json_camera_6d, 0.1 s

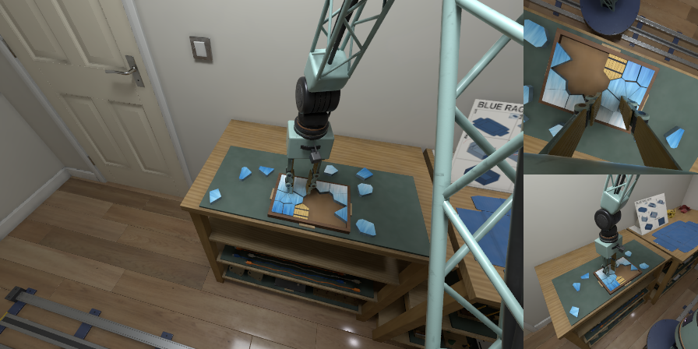R 131 40 806, 0 68 73, -100 -2 2, 47. Camera 674, 0 -68 -73
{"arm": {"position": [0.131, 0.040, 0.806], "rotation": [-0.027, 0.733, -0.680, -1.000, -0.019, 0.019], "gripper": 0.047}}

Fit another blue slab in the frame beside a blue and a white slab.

{"arm": {"position": [0.131, 0.040, 0.806], "rotation": [-0.027, 0.733, -0.679, -1.000, -0.020, 0.018], "gripper": 0.057}}
